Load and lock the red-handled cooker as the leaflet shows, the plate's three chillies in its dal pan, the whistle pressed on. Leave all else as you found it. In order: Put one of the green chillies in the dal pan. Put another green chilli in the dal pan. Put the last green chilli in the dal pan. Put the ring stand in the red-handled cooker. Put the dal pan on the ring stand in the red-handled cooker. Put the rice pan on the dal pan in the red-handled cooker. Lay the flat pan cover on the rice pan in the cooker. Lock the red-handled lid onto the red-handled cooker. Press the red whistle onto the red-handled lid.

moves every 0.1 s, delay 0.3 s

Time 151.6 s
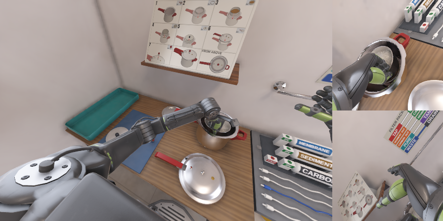C544 R596545307455485588589490544096t515488623i521606624m504606625r487607622l472604602e596623217 L569628342499599483422489438000t519455623i520443625m504449624r487449621l474449608e478600322 E526544

L499502499495500503500
L499503499494500504500
L498505500493500505500
L498505499494500504500t493466479l499500500
L498503499495501503500
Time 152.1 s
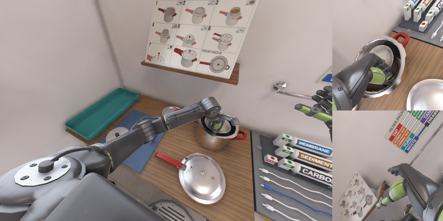C544 R596545307455485588589490544096t515488623i521606624m504606625r487607622l472604602e596623217 L569629341497598479423484438000t518456623i520443625m504449624r487449622l474449608e480599322 E526544

Lt494465478r501505498l499498501
L499499499
hold
hold
hold
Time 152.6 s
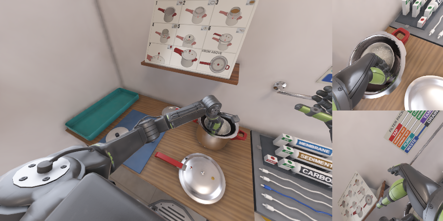C544 R596545307455485588589490544096t515488623i521606624m504606625r487607622l472604602e596623217 L569632341491595471424475440000t517457623i520445624m504450624r488450621l473448608e482598322 E526544

L499499500499500501500
L499500500498500501500t494464477m501505498
L499501500498500501500
L499502499497500502500t497472485i500518491m501504498
L499501499t497490496i500506498m500501499r500501499
Lt500501500i501498500m499499500r500499500l500499500
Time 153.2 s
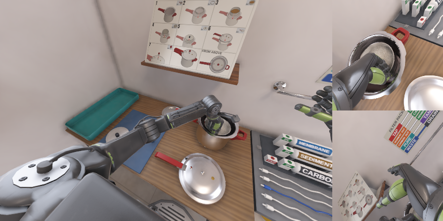C544 R596545307455485588589490544096t515488623i521606624m504606625r487607622l472604602e596623217 L569632341491595470424474441000t517457623i520445624m504449624r488450621l473448608e483598322 E526544

Lt500503500i503496501m499497500r500496500l500496500
Lt499503499i501495500m500495500r500495500l500495500
Lm500496500
Lt499501500i501496501
Lm500498501r500498501
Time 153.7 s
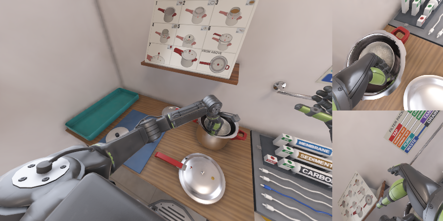C544 R596545307455485588589490544096t515488623i521606624m504606625r487607622l472604602e596623217 L569633341489594468424471441000t518461624i520444624m504448623r488449621l473445608e484597322 E526544

L499500500i501497501m500498501r500498501
L500500500i500496501
L500500501
L500500501m500498501r500498501
L500499501i500496501
L500493501
L500486501501500499500t500506500i500491501m499491501r500491500l499492500
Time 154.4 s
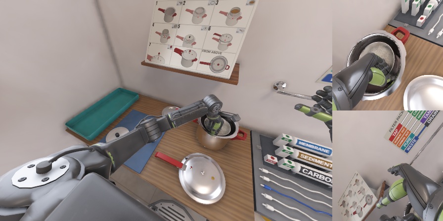C544 R597545307455485588589490544096t515488623i521606624m504606625r487607622l472604602e596623217 L569632341489594468424471441005t517463624i520441624m504445623r488446621l473442608e485597322 E526544

L499480501503500497500t499508500i500495501m500492501r500490500l499491501
L498478501506499495500t498508500i501499500
L497480501510499493500t498504500
L497483501514500491500t499501500l500499500
L498485501515500490500
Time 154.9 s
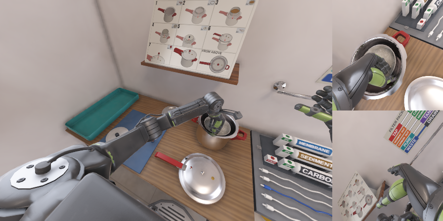C544 R596545307455485588589490544096t515488623i521606624m504606625r487607622l472604602e596623217 L570628342491595470424473441017t517467624i520433625m503438625r488439621l472437609e484595322 E526544

L498485501515500489500
L498486502515500489500e482506502
L498486502514500490500
L498487501514500490500
L498489501513500491500
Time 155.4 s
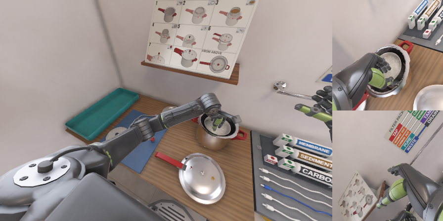C544 R596545307455485588589490544096t515488623i521606624m504606625r487607622l472604602e596623217 L570619344508600494422502437021t515471624i521435625m504436625r488435621l472433609e476599324 E526544

L498490501510500493500
L498492501507500495500
L499496500504500497500
hold
hold
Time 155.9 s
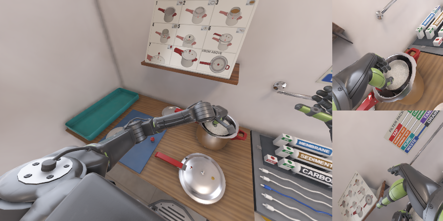C544 R597545307455485588589490544096t515488623i521606624m504606625r487607622l472604602e596622217 L570612346524595518425530441021t515471624i521435625m504436625r488435621l472433609e469602323 E526544

hold
Lt500501501i500498501
Lt500509502i499488503m500506496r500505498l501501500
Lt500524502i497474502m501518477r501518485l504512494
Lt500534499i495466498m502521461r502527463l506524480
Lt500532497i495471496m501513462r502520452l506526462
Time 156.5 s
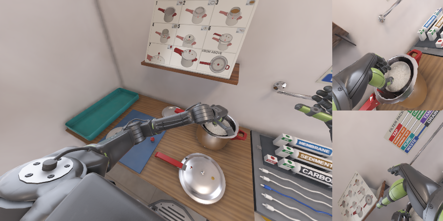C544 R597545307455485588589490544096t515488623i521606624m504606625r487607622l472604602e596622217 L570611346527594521426534442022t515472625i521434626m504436625r488435621l472433609e468603323 E526544

Lm501504474l502515458
Lr500499483l501505474
Lt500503499m501501494r500499496l500499487
Lm500499496r500499496
Lm500499497
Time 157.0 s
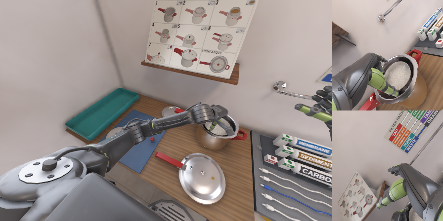C544 R597545307455485588589490544096t515488623i521606624m504606625r487607622l472604602e596622217 L570611346527594521426534442070t515511623i516395624m506457580r490461571l479462567e468603323 E526544

L495499501499499499500t500485502i500516502r500499497
L487498504497496497500t500483502i500517502
L477498508495493495500t500485501i500515501
L468498511494489493500t500491500i500510500
L462499513492487492500t500491500i500510500
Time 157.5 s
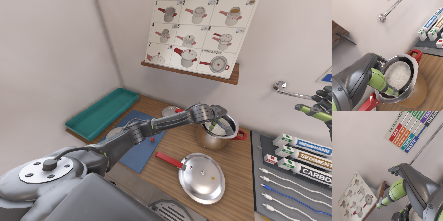C544 R596545307455485588589490544096t515488623i521606624m504606625r487607622l472604602e596622217 L569611346527594520427534441061t515505624i515403626m506456574r490460566l478461560e467603323 E526544

L460500513491487492500t500488500i500511500
L461500513491486492500t500491499m500500499r500500499l500500499
L461501513491486492500t500501500i500503500m500501500r500500499e470506492
L461502512492487492500t500498500i500501500m500501500r500501500e469504491
L461502510492487492500t501490499i501513498m500500499r500500499e470505489
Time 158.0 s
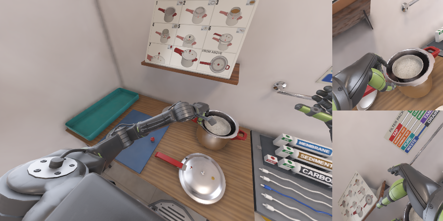C544 R597545307455485588589490544096t515488623i521606624m504606625r487607622l472604602e596622217 L552611353537592514447533422033t515487625i515421626m506456574r490460566l478461560e454608320 E526544

L461502509491486492500t502471493i503529492m500500497r500500498l501499498e471505487
L460503509491486492500t500499500i500498500m500499500r500499500l501500500
L460503508492486492500r500500501
L460504506491487492500i498482504m500500502
L459504505491487492500l500500501
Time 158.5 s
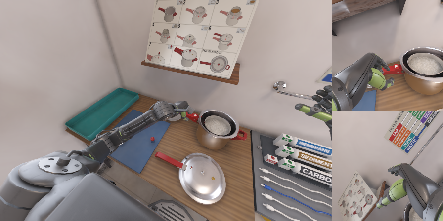C544 R597545307455485588589490544096t515488623i521606624m504606625r487607622l472604602e597622217 L531612359548587510474525407005t516469622i517442622m506457572r490460564l479460558e437612314 E526544

L458505504492486492500
L457506502492486492500
L456507500493486493500e469495476
L454507498494484495500
L452508497496483498500
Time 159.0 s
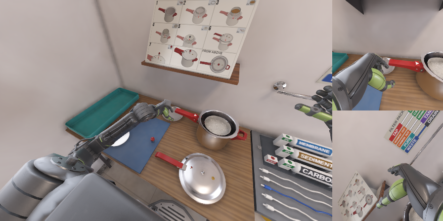C544 R597545307455485588589490544096t515488623i521606624m504606625r487607622l472604602e597622217 L509615362559580510502511401027t515482625i515424626m506457574r490460566l479461560e420613303 E526544

L450509495498483500500
L450509493499483500500
L450510492500482501500
L450512491499482501500
L451513491499483501500e489499461
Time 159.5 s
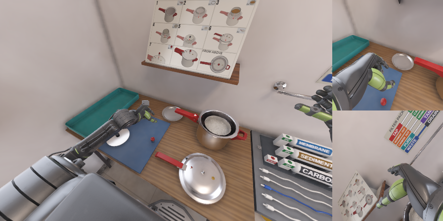C544 R597545307455485588589490544096t515488623i521606624m504606625r487607622l472604602e597622218 L483619362560577522532502405027t515483625i515424626m506457574r490460566l479461560e404610288 E526544

L452514491499484501500e493499461
L452515490499484501500e498501461
L452517490499483501500e501503462
L454519490499483501500e505504466
L455521491499483501500e508504469
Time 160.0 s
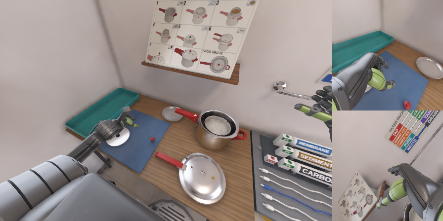C544 R597545307455485588589490544096t515488623i521606624m504606625r487607622l472604602e597623218 L456627358550578538560500420027t515483625i515424626m506457574r490460566l479461560e397610267 E526544

L458522491499483501500e510505473
L463523492499484501500e512508478
L470522493500486501500e513509484
L479518495500489501500
L488512497499493500500
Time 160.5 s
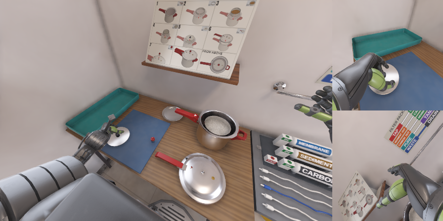C544 R597545307455485588589490544096t515488623i521606624m504606625r487607622l472604602e597623218 L430638354535579550582500443027t515482625i515424626m506457574r490460566l479461560e400611249 E526544

L496505499
L499501500500499500500
hold
hold
hold
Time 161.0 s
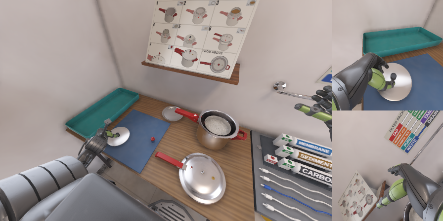C544 R597545307455485588589490544096t515488623i521606624m504606625r487607622l472604602e597622218 L421645353528580553589499455027t515482625i515424626m506457574r490460566l479461560e404614244 E526544

hold
L502499500
L503499500
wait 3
L502503502
L504508505
